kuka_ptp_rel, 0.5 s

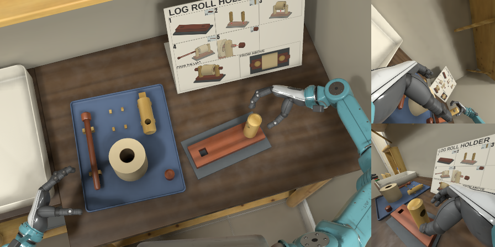R joints 42 59 -46 66 133 -65 -28, 476 -327 115, -30 73 -61, 93 37 0, 62, tips 15 8 124, 21 85 125, 4 86 125. L joints -8 15 22 105 111 -67 16, 391 231 188, 3 -98 17, -100 -2 9, 96, tips 15 12 123, 21 -106 124, 4 -106 125. Torso joints 349. Base. Camera 78 26 1370, 33 -10 -94, -28 -96 0

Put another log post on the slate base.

R: PTP_REL {A1 13.32, A2 2.63, A3 -2.44, A4 21.90, A5 -15.94, A6 6.24, A7 9.19}
R: GRIP(62.2)
L: PTP_REL {A1 0.06, A2 -0.05, A3 -0.08, A4 -0.26, A5 -0.03, A6 -0.05, A7 -0.19}
SET_torso({t1 1.1})
